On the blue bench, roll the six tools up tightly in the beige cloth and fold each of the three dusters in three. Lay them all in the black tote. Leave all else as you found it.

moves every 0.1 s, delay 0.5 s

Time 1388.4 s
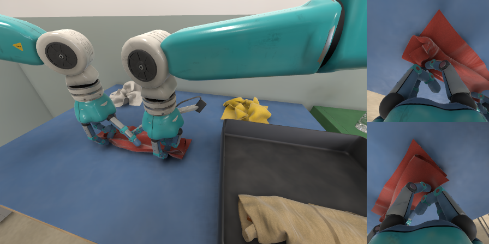C535 R491563313502599510463510408000t500499618i482500579m500512625r398500603e554496278 L447561323501600506537494593000t500502619i483500579m500488625r402500606e383486295 E511535

R502476506 L500477506
R501476505 L500477504
R501476503 L500476502
R501476502 L500476500
R501477501 L500478500
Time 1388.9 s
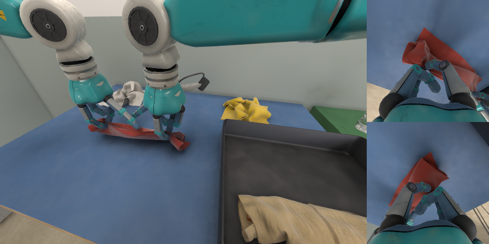C535 R492553318502599510463510408000t500500617i482500579m500512625r398500603e555490281 L448551327502600510537490593000t500502619i483500579m500488625r402500606e382480296 E511535

R501480500 L499480500
R501484500 L499484500
R500489500 L500489500
R500494499 L500494499t500497498
R500497499
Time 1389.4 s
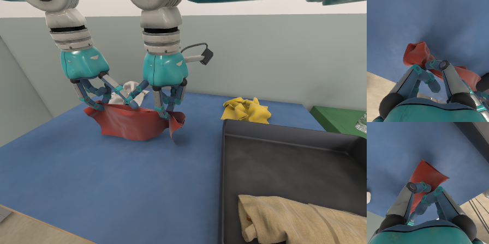C535 R492540320502599510463510408000t500500617i482500579m500512625r398500603e555483282 L448539329502600510537490593000t500502619i483500579m500488625r402500606e382474296 E511535

hold
hold
hold
hold
hold
